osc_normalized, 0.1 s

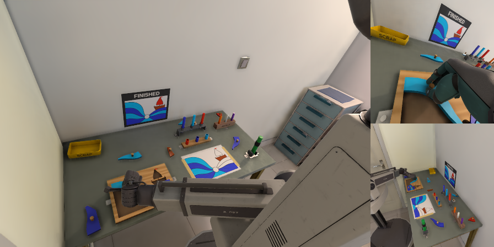R 363 550 33, 22 25 -94, 96 -24 16, 5, tips 15 36 122, 24 56 121, 6 57 123, -9 29 70, -17 31 62. Base. Camera -164 465 851, 75 -22 -62, -18 -97 14

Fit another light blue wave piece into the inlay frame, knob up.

[0.000, 0.000, 0.000, 0.000, 0.000, 0.000, 1.00, 0.000, 0.000, 0.000, 0.000, 0.000, 0.000, 0.000, 0.000, 0.000, 0.000, 0.000, 0.000, 0.000, 0.000, 0.000, 0.000, 0.000, 0.000]
